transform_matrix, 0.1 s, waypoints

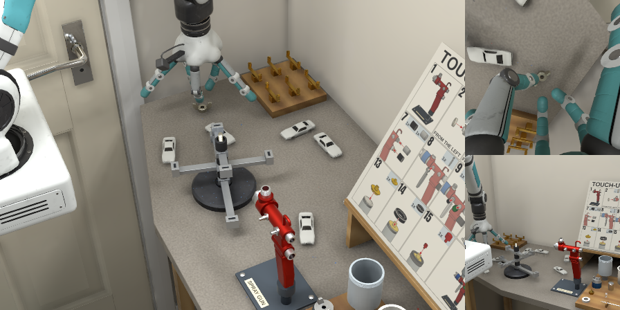R 513 261 54, 0 0 -100, 51 86 0, 30, tips 0 -23 147, 112 -37 129, 14 18 147, -13 19 147, -111 -36 131. Base. Camera 68 -989 1030, 28 70 -66, 91 -41 -4
matrix: -0.861 0.509 0.000 0.513 0.509 0.861 0.005 0.261 0.003 0.004 -1.000 0.054; gripper: 0.030; thumb: 0.000 -0.023 0.147; index: 0.112 -0.037 0.129; middle: 0.014 0.018 0.147; ring: -0.013 0.019 0.147; little: -0.111 -0.036 0.131
base: 0.000 0.000 0.000

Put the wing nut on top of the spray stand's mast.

matrix: -0.942 0.336 -0.003 0.514 0.336 0.942 0.003 0.261 0.004 0.002 -1.000 0.048; middle: 0.014 0.019 0.147; ring: -0.014 0.019 0.147; little: -0.112 -0.036 0.130
base: 0.001 0.000 0.000
